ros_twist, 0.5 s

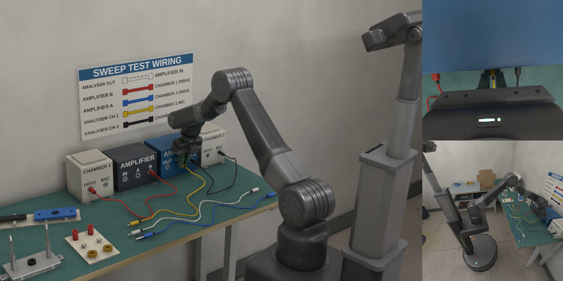R 751 -198 57, 27 -4 -96, -15 -99 0, 12. Base. Camera -657 1202 989, 62 -68 -39, -73 -68 4

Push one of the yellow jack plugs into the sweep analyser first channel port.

twist: {linear: {x: -0.002, y: 0.000, z: 0.001}, angular: {x: -0.01, y: 0.00, z: 0.00}}
gripper: {position: 0.028}
cmd_vel: {linear: {x: -0.001, y: 0.000}, angular: {z: -0.001}}
